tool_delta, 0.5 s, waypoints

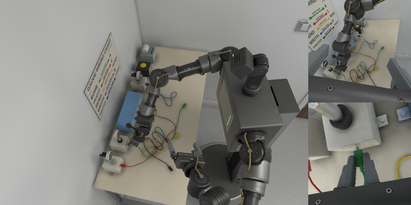R -266 1464 616, -51 85 -11, 21 25 94, 15. L 40 1014 417, -21 36 91, 90 43 4, 110. Base. Camera 2345, -7 85 53, 100 8 0

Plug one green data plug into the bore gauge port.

R515500509500501500485 L499498501500500500500 B500500500
